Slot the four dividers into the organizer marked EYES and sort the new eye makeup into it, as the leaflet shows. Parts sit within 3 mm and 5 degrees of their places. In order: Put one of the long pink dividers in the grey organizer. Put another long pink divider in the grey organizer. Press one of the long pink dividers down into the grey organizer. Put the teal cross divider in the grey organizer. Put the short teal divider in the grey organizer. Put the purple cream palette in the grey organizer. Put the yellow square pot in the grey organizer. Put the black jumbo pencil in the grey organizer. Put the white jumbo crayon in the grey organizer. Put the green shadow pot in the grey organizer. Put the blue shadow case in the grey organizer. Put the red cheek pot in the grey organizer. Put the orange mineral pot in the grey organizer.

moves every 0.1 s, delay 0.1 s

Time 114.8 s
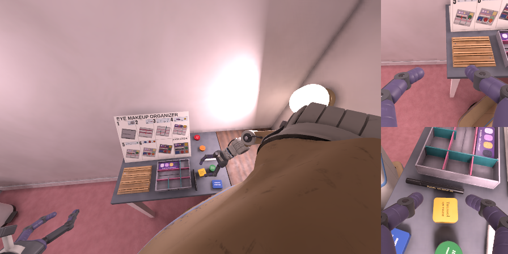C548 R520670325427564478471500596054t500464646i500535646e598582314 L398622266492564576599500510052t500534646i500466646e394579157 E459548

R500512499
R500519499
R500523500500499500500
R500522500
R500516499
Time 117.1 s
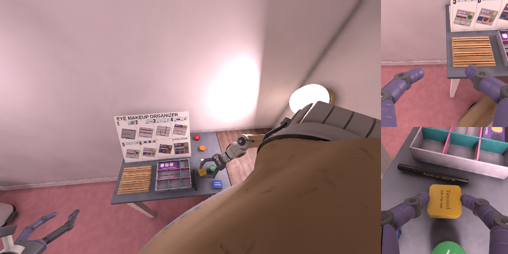C548 R520679325427565477470500595037t500474646i500527646e590588314 L398622266492564576599500510052t500534646i500466646e394579157 E459548

R491473503499502500500i500486496
R481477508499505500500
R470483513500507501500
R461489517500509501500
R459495517500509501500
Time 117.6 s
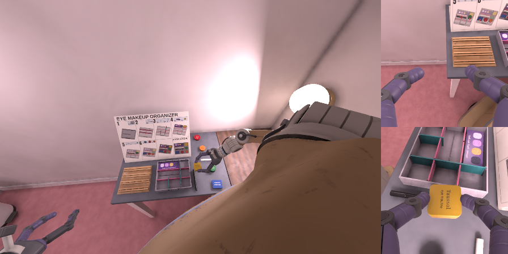C548 R510669330426564482477500597037t500474646i500527646e594585315 L398622266492564576599500510052t500534646i500466646e394579157 E459548

R463500516500509500500
R471502513500507500500
R479503509501506500500
R488502505
R495500502
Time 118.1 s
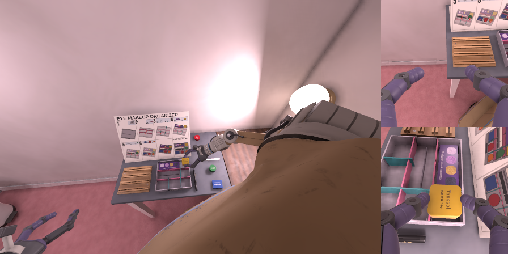C548 R494670338424564492490500600037t500474646i500527646e584593314 L398622266492564576599500510052t500534646i500466646e394579156 E459548

hold
hold
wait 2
R501504499
R500509499
R500512499500499499500
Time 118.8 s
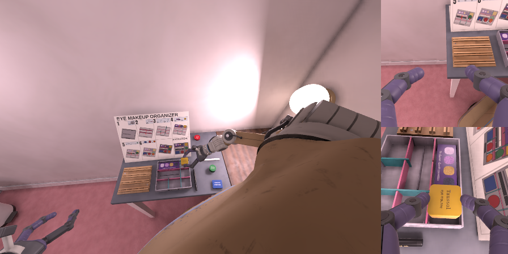C548 R494671338424564493490500600037t500474646i500527646e583593314 L398622266492564576599500510052t500534646i500466646e394579157 E459548

R500512500
R500510499
R500506500t500507498i500490498
R501503499t500502499i500496499
Rt500499500i500501500
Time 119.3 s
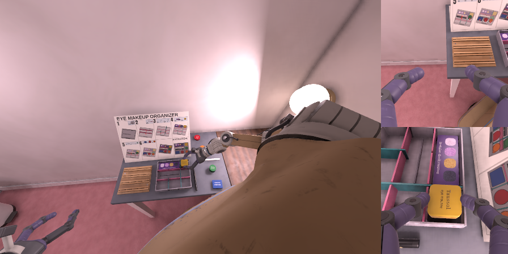C548 R494677338424565492489500599037t500474646i500527647e579595315 L398622266492564576599500510052t500534646i500466646e394579156 E459548

Rt500497500i500503500
Rt500495500i500505500
Rt500493500i500506500
Rt500496500i500503500
hold
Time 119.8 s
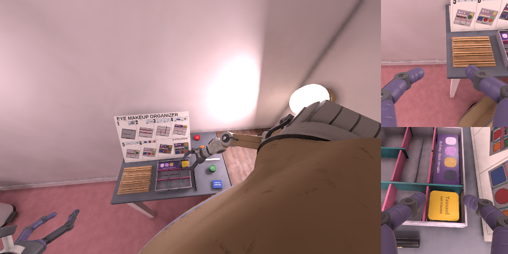C548 R494677338424565492489500599049t500467646i500533647e578595315 L398622266492564576599500510052t500534646i500466646e394579156 E459548

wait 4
R500499500
hold
hold
hold
R500493499
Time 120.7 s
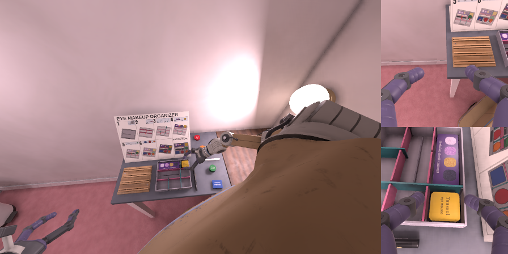C548 R493677338424565492489500599051t500466646i500533647e578595315 L398622266492564576599500510052t500534646i500466646e394579157 E459548

R501489499500501500500t500494500i500506500
R502490500500504498500t500482500i500518500
R504494502501507495500t500473500i500529500e510497497
R505497502501510493500t500465499i500531500
R506497502502513491500t500475499i500522500
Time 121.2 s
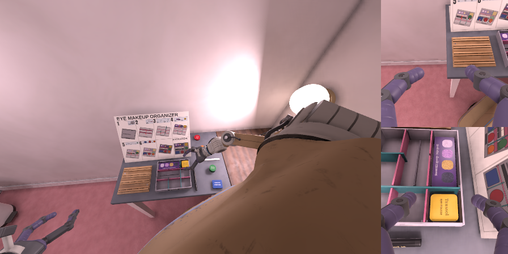C548 R494674338426568496494500600081t500450647i500548647e582594314 L398622266492564576599500510052t500534646i500466646e394579156 E459548

R506497503501515490500t500489500i500515499
R507496504501516489500t500496500
R507497504500516489500t500498500i500505499
R507497504500516489500
R507497503499516489500t500501500i500503499
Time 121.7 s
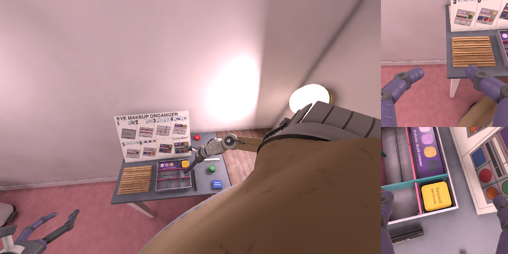C548 R497673341441579514519497598126t500425646i500572647e586595309 L398622266492564576599500510052t500534646i500466646e394579157 E459548

R507497504498516489500t500501500
R506497504497516489500i500501500
R506497504497516489500i500499500
R506497504497516489500
R506497505496516490500
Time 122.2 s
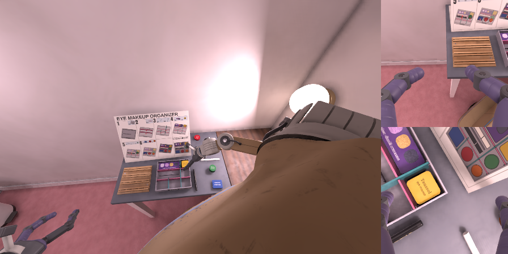C548 R501673344463590524546495589126t500426646i500575646e581598307 L398622266492564576599500510052t500534646i500466646e394579157 E459548

R506497505496516490500
R506497505495516490500
R506497506494516491500e465515489
R506498505494516491500e461515484
R506499503494515492500e462512484
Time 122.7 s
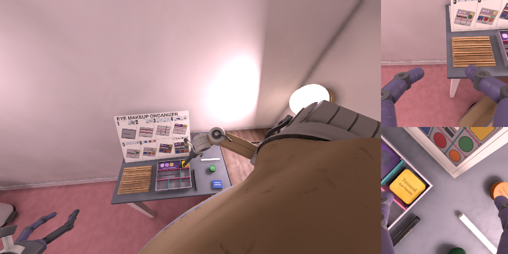C548 R505672347486596524568492573126t500426646i500574646e569604305 L398622266492564576599500510052t500534646i500466646e394579157 E459548

R505498503494513493500e466508487
R504498502495510494500e475504492
R503499501497506496500e484502496
R503499500499503498500
R502499500500501499500
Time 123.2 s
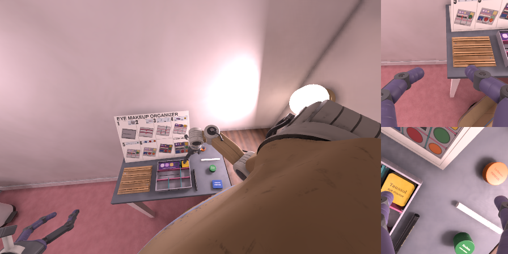C548 R508672348500599516581490558126t500426646i500574646e555608298 L399622266492564576599500510052t500534646i500466646e395579157 E459548

hold
hold
hold
R501500499
R501504499
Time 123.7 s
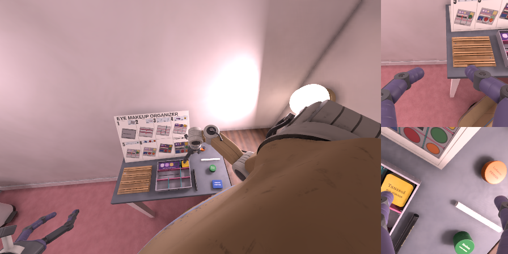C548 R508671348502599516581489558126t500426646i500574646e554608298 L399622266492564576599500510052t500534646i500466646e394578157 E459548

R501508499
R501509500
R501508500
R501506500
R501504500
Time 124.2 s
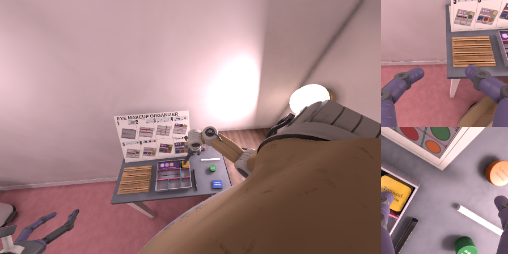C548 R508676348502599516581489558126t500426646i500574646e557607301 L399622266492564576599500510052t500534646i500466646e394578157 E459548

R501502499
hold
R500501499
R499501499
Rt500502501
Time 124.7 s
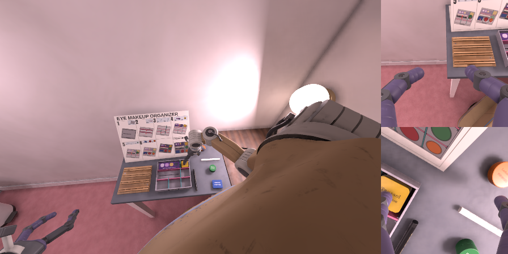C548 R507676349500599516581490558126t500424645i500574646e557607302 L398622266492564576599500510052t500534646i500466646e394578157 E459548

R500500499
R501498499
R501496500t500503501
R501492500
R501489499
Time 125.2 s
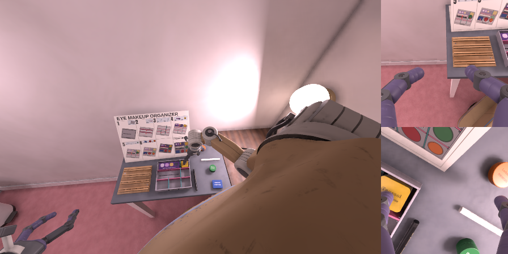C548 R507676348501599516581490558126t500426646i500574646e557607301 L399622266492564576599500510052t500534646i500466646e394578157 E459548

R501488496t500499500
R501489495
R501493496
hold
hold
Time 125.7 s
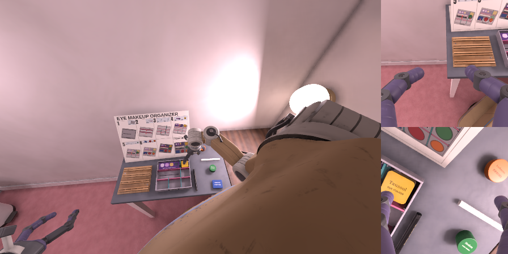C548 R507671347501599516581489558126t500426646i500574646e554608297 L399622266492564576599500510052t500534646i500466646e394578157 E459548

R501498497501498501500
R502497494502494503500
R502496490504490505500
R503495487505487506500e528497497
R504494484506485507500e536494500
R504494483505483508500
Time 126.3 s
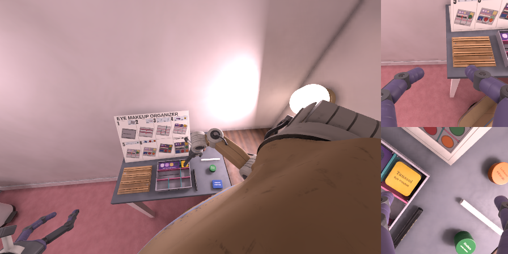C548 R507670344493598521574490567126t500426646i500574646e562608295 L399622266492564576599500510052t500534646i500466646e394578157 E459548

R503495482505482509500
R503495482504482510500
R503495484504483510500
R503495485503485509500
R502496489502489508500
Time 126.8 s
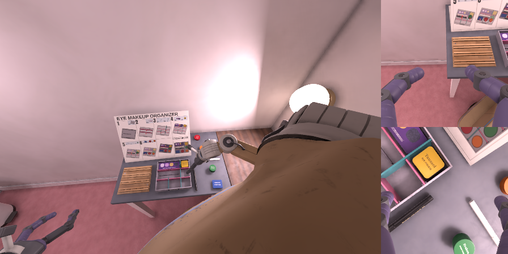C548 R508668335472593524552493585126t500426646i500574646e582602296 L398622266492564576599500510052t500534646i500466646e394578157 E459548

R501497492501492506500
hold
R501498499
hold
hold
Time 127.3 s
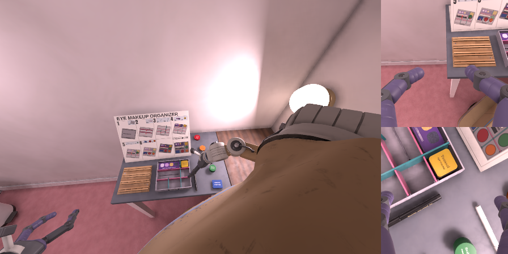C548 R508666332462590522541495591126t500426646i500574646e589598295 L398622266492564576599500510052t500534646i500466646e394579157 E459548

hold
hold
hold
R501500500
hold
hold
R501499499
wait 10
R501499497501497502500
R501499494501494503500
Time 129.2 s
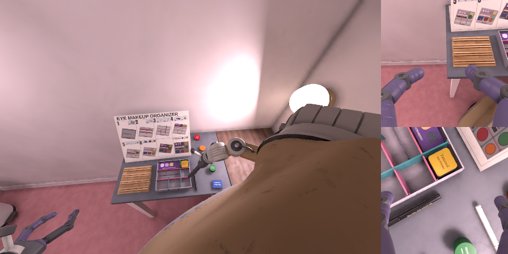C548 R508667332462590522541495591126t500426646i500574646e589598295 L398622266492564576599500510052t500534646i500466646e394579157 E459548

R502499490501490506500
R502500487502487508500e516488500
R503501485502485510500
R503502484501483511500
R503502483500483511500
